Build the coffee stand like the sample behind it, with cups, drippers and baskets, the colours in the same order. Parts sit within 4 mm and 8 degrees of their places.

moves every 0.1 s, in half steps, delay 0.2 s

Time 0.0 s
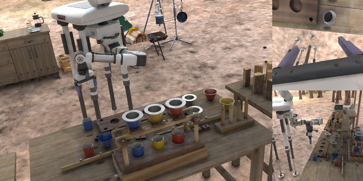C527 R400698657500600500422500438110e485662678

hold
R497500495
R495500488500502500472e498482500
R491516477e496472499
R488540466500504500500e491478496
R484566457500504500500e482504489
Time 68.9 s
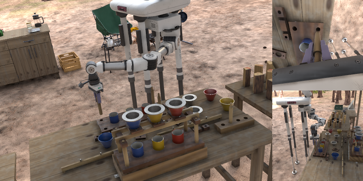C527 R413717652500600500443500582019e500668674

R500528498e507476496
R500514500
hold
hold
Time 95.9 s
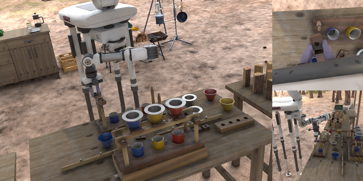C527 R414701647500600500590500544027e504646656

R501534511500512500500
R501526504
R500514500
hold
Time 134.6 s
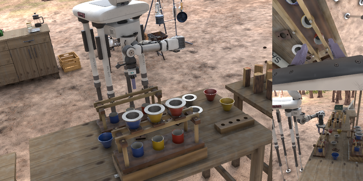C527 R476699664501600500503500600074e552654710

R564498516500538500500e523488572
R564500518500540500500e521492573
R563500520498540500500
R563502520499540498500e516512568
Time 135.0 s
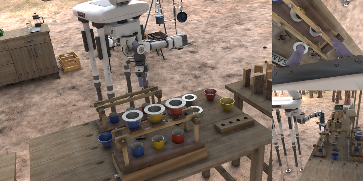C527 R490699667501600500531500595080e558653726

R563506520500538498500e511492571
R563506522500538498500e509494572
R562508526500540500500e507518570
R562512526500540500500e504528565
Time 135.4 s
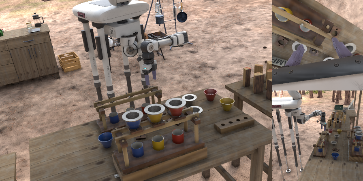C527 R504699672501600499557500582080e560654741

R562516526500538500500e501512570
R561518528500538500500e496496573
R557522529500538500500e494502566
R553530528500536498500
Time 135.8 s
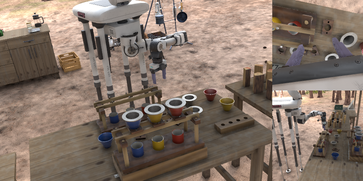C527 R517703678500600499578501562080e560657756

R542542521500528498500
R527554515500518500500
R515572508500510500500
R506590501e498542510
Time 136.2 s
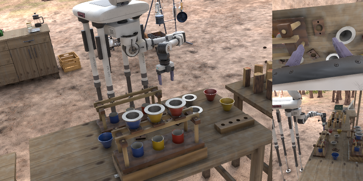C527 R526711682500600499589500545080e559664766

R502598499
R500594500
R498582500
R500568500
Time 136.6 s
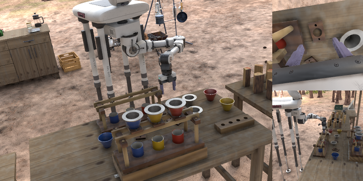C527 R527731682500600499590500543080e559674767

R500550500
R500534500
R500518500
R500508500
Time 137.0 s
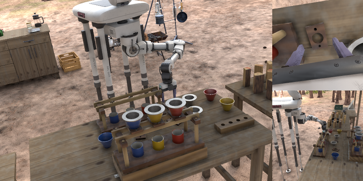C527 R527743682501600499590500543080e558680768

hold
hold
hold
R500504500
R500512500
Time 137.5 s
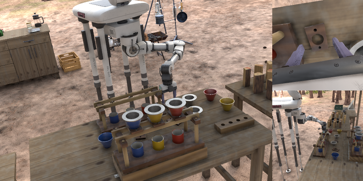C527 R527744682501600498590500543080e558681768

R500522500502500500500
R500528500
R500530500
R500528500
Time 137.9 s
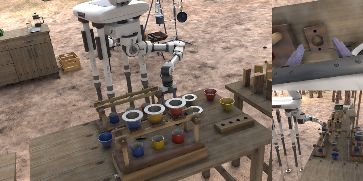C527 R527748682500600499590500543080e557682767

R500522500
R500514500500500500468
R500508500
R500504500
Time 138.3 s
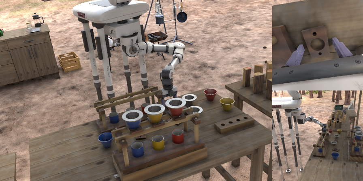C527 R527753682500600499590500543080e557685767

hold
hold
hold
hold
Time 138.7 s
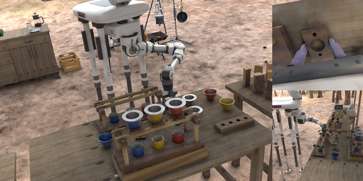C527 R527753682500600499590500543057e557685767

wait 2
R500488500
R500472500
R500450500
R500430500
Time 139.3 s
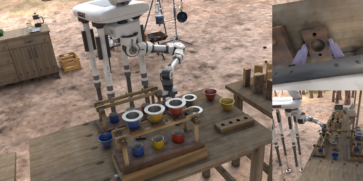C527 R527752682500600499590500543057e557684767

R500410500e508450500
R500398500
R500392500
R498392500
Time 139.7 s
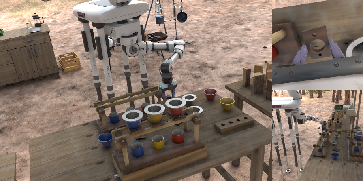C527 R527735682501600499590500543057e559674767

R496400499
R489410495
R467420484e505446462
R444428470500504500500e506444435
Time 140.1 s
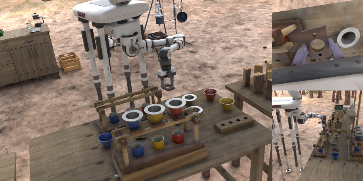C527 R526713682501600499590500543057e560665765

R423440460500506500500e505454415
R413454454500506500500e502462402
R407470452500506500500e494462393
R405482452500506502500e484464391
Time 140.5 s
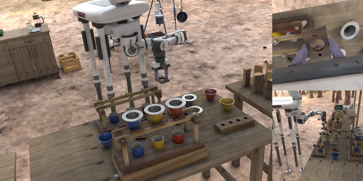C527 R513699676501600499591499541057e560654748

R411498453500506502500
R422514458500506500500
R445530472
R467540484
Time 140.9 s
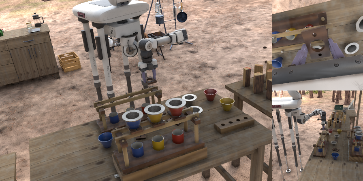C527 R494696666501600500593499536057e557649726

R487536495e499512487
R497526497e502510499
R500514500e501502502
R500506500500502500500e500502500
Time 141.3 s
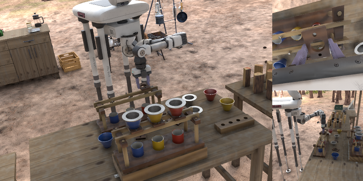C527 R487703662501600500593499536057e556651721

hold
R500498500
hold
hold
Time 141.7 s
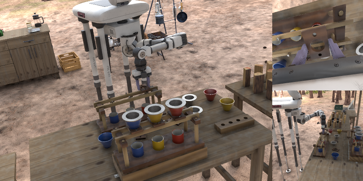C527 R487705662501600500594499535057e556651721

R500502502
R500506502500500502500
R500510502
R501512502
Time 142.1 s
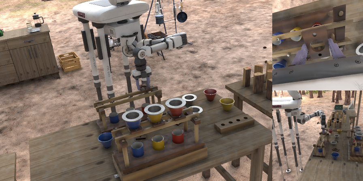C527 R487705663500600499594500535057e556652721

R500512502
R500510500
R500510500
R500510500
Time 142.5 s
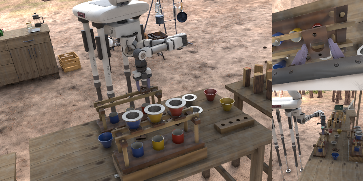C527 R487708663500600499594500535057e556654721

R500510500
R500510500
R500508500
hold
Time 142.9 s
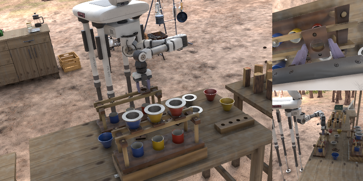C527 R487710663500600499594500535057e556655721

R500502500
hold
hold
R500502500500500500517
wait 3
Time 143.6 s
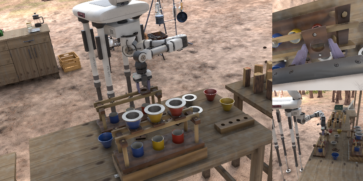C527 R487710663500600500594500535057e556655721

hold
hold
R502494499
R502482499
R510472492500496500500
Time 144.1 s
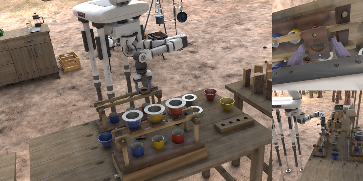C527 R487710663500600499594500535074e556655721

R528462480500490500500e503478513
R549466467500484500506e502476517
R572486450500476500500
R585510441500472500500
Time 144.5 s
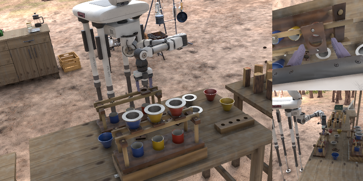C527 R491704660500600499592500539074e557651723

R589532440500470500500e503520503
R586548443499472498500e502522499
R579560446499474498500e501526494
R572572450498476500500e499534487
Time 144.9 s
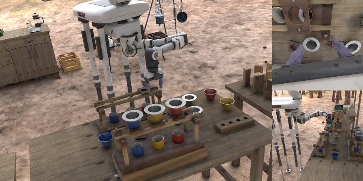C527 R509707648499600500582501557080e557655724

R564582456500478500500e499540487
R553588462500482498500
R540588471499486498500
R528582480498490500500
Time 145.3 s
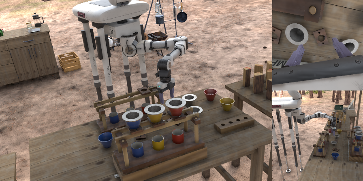C527 R524723638500600500571500571080e557663721

R516572487498494500500e496532491
R508558494
R503540497
R500524498
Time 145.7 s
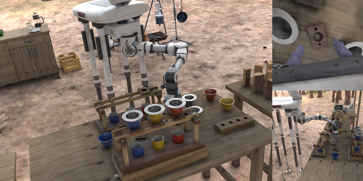C527 R529739634500600500566500575080e556671719

R500510500
hold
hold
R500506500500498500500
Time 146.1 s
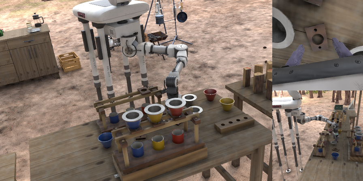C527 R530744633500600499566500575080e556672719

R502514500
R502522500
R500528500
R500530500
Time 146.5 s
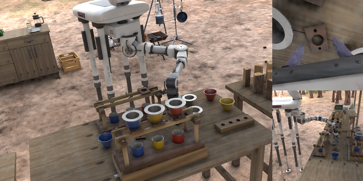C527 R530746633500600499565500576080e556674719

R500530500
R500524500
R500514502500500500468
R500508500
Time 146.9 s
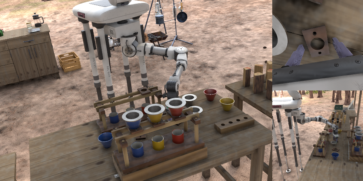C527 R530752633500600499565500576080e555678719

R500504500
R500502500
hold
hold
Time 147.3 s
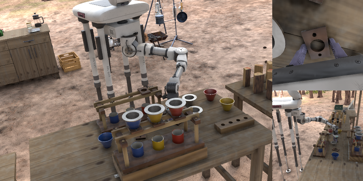C527 R530753633500600499565500576057e555678719

R500488500
R500472500
R500452500e504470501
R500434500e505460503
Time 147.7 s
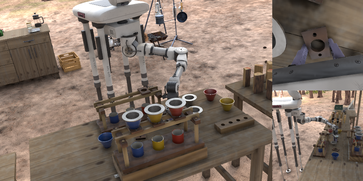C527 R530751633500600499565500576057e555677719

R500412500e505450503
R500396500
R500392500
R498400500502496500500e499450498
